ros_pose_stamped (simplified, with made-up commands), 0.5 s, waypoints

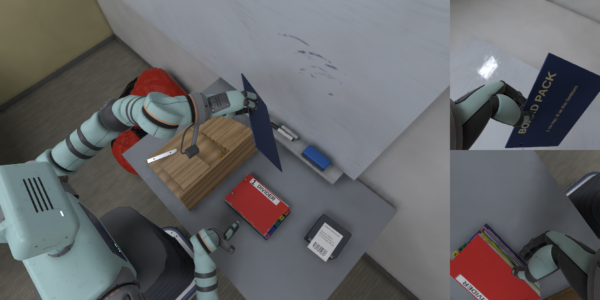R 425 -205 824, 94 4 -34, -34 -2 -94, 22, tips 13 22 105, 17 57 105, 4 57 105. L 565 -136 1370, 63 -8 -78, -66 46 -59, 0, tips 12 -33 104, 18 -43 105, 5 -44 105. Base. Camera 308 -381 1872, 26 37 -89, 73 -68 -8
right_pose: {position: {x: 0.4253, y: -0.2054, z: 0.8243}, orientation: {x: -0.591, y: 0.567, z: -0.398, w: 0.414}}
right_gripper: {position: 0.0222}
right_thumb: {thumb_x: 0.0130, thumb_y: 0.0220, thumb_z: 0.1047}
right_index: {index_x: 0.0174, index_y: 0.0569, index_z: 0.1055}
right_middle: {middle_x: 0.0036, middle_y: 0.0568, middle_z: 0.1055}
left_pose: {position: {x: 0.5652, y: -0.1356, z: 1.3703}, orientation: {x: -0.475, y: 0.814, z: -0.205, w: 0.265}}
left_gripper: {position: 0.0000}
left_thumb: {thumb_x: 0.0120, thumb_y: -0.0330, thumb_z: 0.1041}
left_index: {index_x: 0.0178, index_y: -0.0434, index_z: 0.1046}
left_middle: {middle_x: 0.0050, middle_y: -0.0438, middle_z: 0.1050}
base: {forward: 0.0000, left: 0.0000, turn_left: 0.000}

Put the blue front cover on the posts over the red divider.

right_pose: {position: {x: 0.4374, y: -0.2055, z: 0.8476}, orientation: {x: -0.550, y: 0.546, z: -0.448, w: 0.447}}
right_gripper: {position: 0.0225}
right_thumb: {thumb_x: 0.0130, thumb_y: 0.0223, thumb_z: 0.1047}
right_index: {index_x: 0.0181, index_y: 0.0566, index_z: 0.1054}
right_middle: {middle_x: 0.0036, middle_y: 0.0570, middle_z: 0.1055}
left_pose: {position: {x: 0.5659, y: -0.1353, z: 1.3701}, orientation: {x: -0.475, y: 0.814, z: -0.205, w: 0.265}}
left_thumb: {thumb_x: 0.0120, thumb_y: -0.0490, thumb_z: 0.0971}
left_index: {index_x: 0.0169, index_y: -0.0368, index_z: 0.1016}
left_middle: {middle_x: 0.0040, middle_y: -0.0349, middle_z: 0.1000}
